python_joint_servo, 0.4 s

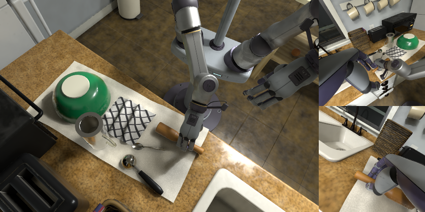R joints -33 50 95 -103 31 120, 639 113 29, 23 16 -96, 97 -2 23, 16, tips 17 35 137, 24 67 138, 6 67 138, -13 68 133. L joints -16 15 58 0 78 2, 488 202 314, -16 -32 -93, -95 29 6, 47, tips 17 -20 137, 25 -83 138, 5 -83 138, -15 -84 134. Camera 929 91 848, -41 -18 -89, -47 88 4
right.servo_j([-0.568, 0.866, 1.661, -1.800, 0.540, 2.091])
right.gripper.move(0.016)
right.move_thumb(0.017, 0.035, 0.137)
right.move_index(0.024, 0.067, 0.138)
right.move_middle(0.006, 0.067, 0.138)
right.move_ring(-0.013, 0.068, 0.133)
left.servo_j([-0.288, 0.267, 1.018, 0.007, 1.370, 0.041])
left.gripper.move(0.047)
left.move_thumb(0.017, -0.020, 0.137)
left.move_index(0.025, -0.083, 0.138)
left.move_middle(0.005, -0.083, 0.138)
left.move_ring(-0.015, -0.084, 0.134)

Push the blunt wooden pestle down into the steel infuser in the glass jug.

right.servo_j([-0.606, 0.816, 1.626, -1.642, 0.563, 1.937])
right.gripper.move(0.001)
right.move_thumb(0.020, 0.068, 0.123)
right.move_index(0.022, 0.047, 0.130)
right.move_middle(0.005, 0.056, 0.133)
right.move_ring(-0.013, 0.064, 0.132)
left.gripper.move(0.048)
left.move_thumb(0.017, -0.019, 0.137)
